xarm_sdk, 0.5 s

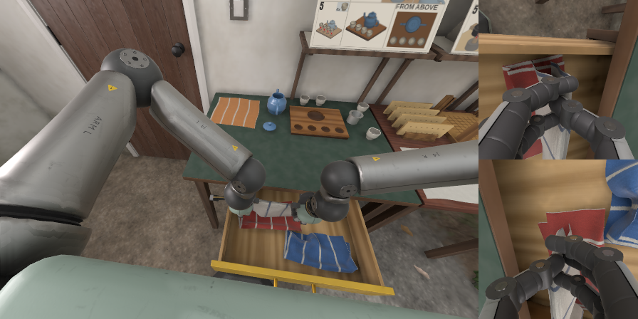R 403 -175 778, 34 0 -94, -94 -1 -34, 0, tips 0 -3 141, 23 -3 142, 0 14 147, -23 0 143. L 403 34 777, 34 0 -94, 94 0 34, 0, tips 0 -1 141, 23 10 141, 0 -18 146, -23 -2 144. Base. Camera 130 9 1374, 62 8 -78, 13 -99 0
right.set_servo_cartesian([403.3, -175.2, 778.2, -159.9, 0.0, -89.7])
right.set_gripper_position(0)
right.move_thumb(0.0, -2.7, 140.7)
right.move_index(23.0, -3.4, 141.7)
right.move_middle(0.0, 14.0, 147.3)
right.move_ring(-23.0, 0.3, 143.4)
left.set_servo_cartesian([403.4, 33.6, 777.5, 160.1, -0.2, 90.2])
left.set_gripper_position(0)
left.move_thumb(0.0, -0.6, 141.3)
left.move_index(23.0, 10.0, 141.1)
left.move_middle(0.0, -17.5, 146.2)
left.move_ring(-23.0, -2.3, 144.4)
base.move(0.0, 0.0, 0.0)

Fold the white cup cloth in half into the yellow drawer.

right.set_servo_cartesian([437.1, -175.9, 797.8, -159.9, 0.1, -89.7])
right.move_thumb(0.0, 7.9, 134.7)
right.move_index(23.0, -3.5, 141.7)
right.move_middle(0.0, -1.6, 141.3)
right.move_ring(-23.0, -2.5, 141.4)
left.set_servo_cartesian([439.1, 33.6, 798.4, 160.1, -0.1, 90.2])
left.move_thumb(0.0, -12.1, 133.7)
left.move_index(23.0, 9.8, 140.6)
left.move_middle(0.0, -6.8, 142.3)
left.move_ring(-23.0, 3.0, 141.3)
base.move(0.0, -0.2, 0.0)
